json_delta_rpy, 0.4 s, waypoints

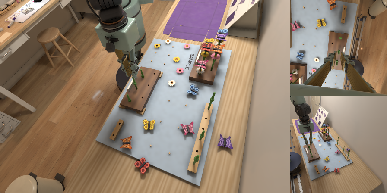R 621 169 997, 0 0 -100, -33 -94 0, 20. Base. Camera 1092 349 1531, -53 -17 -83, -7 99 -15

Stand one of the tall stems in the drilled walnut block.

{"arm": {"position": {"x": 44.6, "y": 132.7, "z": 41.6}, "rotation": {"roll": 0.0, "pitch": 0.1, "yaw": 0.0}}, "base": {"forward": -0.1, "left": 0.0, "turn_left": 0.0}}
